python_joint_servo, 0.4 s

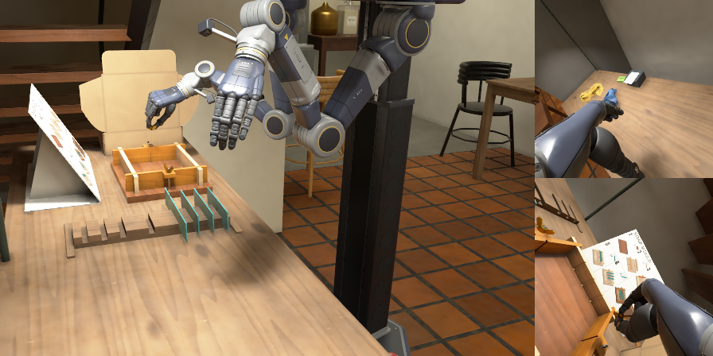R joints 56 3 11 107 47 -72 -78, 369 -500 912, 34 -33 -88, 94 13 32, 2, tips 15 35 124, 16 58 126, 7 45 63, -10 43 56, -22 41 51. L joints -13 46 6 98 -28 -110 35, 553 197 1072, 9 -13 -99, -74 -67 2, 96, tips 15 12 123, 21 -106 124, 4 -106 125, -13 -107 122, -28 -104 102. Torso joints 624. Base. Camera 1083 1002 1328, -58 -74 -34, -79 61 3
right.servo_j([0.973, 0.055, 0.191, 1.859, 0.814, -1.262, -1.363])
right.gripper.move(0.002)
right.move_thumb(0.015, 0.035, 0.124)
right.move_index(0.016, 0.058, 0.126)
right.move_middle(0.007, 0.045, 0.063)
right.move_ring(-0.010, 0.043, 0.056)
right.move_little(-0.022, 0.041, 0.051)
left.servo_j([-0.220, 0.806, 0.101, 1.713, -0.485, -1.928, 0.615])
left.gripper.move(0.096)
left.move_thumb(0.015, 0.012, 0.123)
left.move_index(0.021, -0.106, 0.124)
left.move_middle(0.004, -0.106, 0.125)
left.move_ring(-0.013, -0.107, 0.122)
left.move_little(-0.028, -0.104, 0.102)
torso.move(0.624)
base.move(0.000, 0.000, 0.000)

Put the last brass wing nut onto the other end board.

right.servo_j([0.992, 0.367, 0.184, 1.608, 0.561, -1.553, -1.080])
right.gripper.move(0.000)
right.move_thumb(0.018, 0.045, 0.121)
right.move_index(0.018, 0.047, 0.122)
right.move_ring(-0.010, 0.043, 0.055)
right.move_little(-0.021, 0.041, 0.052)
left.servo_j([-0.220, 0.806, 0.101, 1.714, -0.485, -1.929, 0.615])
